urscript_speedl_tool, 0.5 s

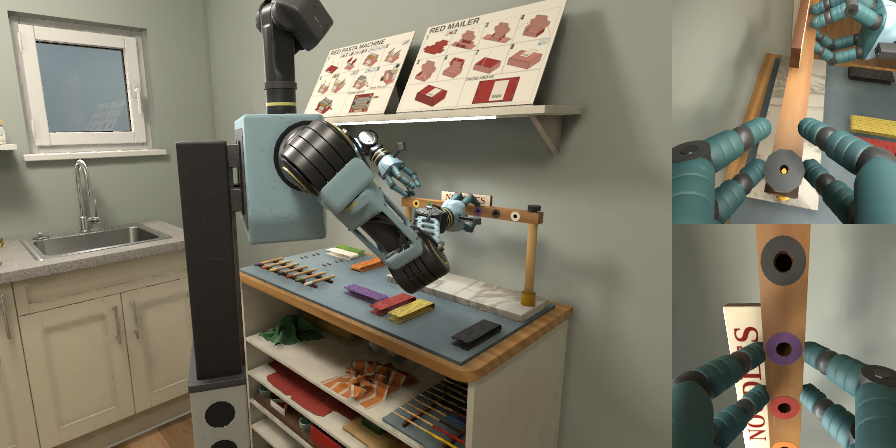R 374 221 1237, 70 -1 71, 1 100 1, 21, tips 19 -18 131, 19 19 131, -19 19 131, -19 -18 130. L 236 178 1419, 59 65 -48, -63 0 -77, 19, tips 19 18 131, 19 -17 131, -19 -21 132, -19 21 132. Base. Camera 1368, 0 20 98, 100 2 0

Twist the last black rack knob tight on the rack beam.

speedl(in_tool([-0.001, -0.001, -0.002, 0.00, 0.00, 0.00]), a=5) # right
rq_move(241) # right
set_thumb([0.000, 0.000, 0.000]) # right
set_index([0.000, 0.000, 0.000]) # right
set_middle([0.000, 0.000, 0.000]) # right
set_ring([0.000, 0.000, 0.000]) # right
speedl(in_tool([-0.003, -0.008, -0.002, 0.97, -0.02, -0.84]), a=5) # left
rq_move(161) # left
set_thumb([0.000, 0.021, 0.000]) # left
set_index([0.000, -0.021, -0.001]) # left
set_middle([0.000, -0.029, 0.000]) # left
set_ring([0.000, 0.028, 0.001]) # left
set_base([0.000, 0.000, 0.000])
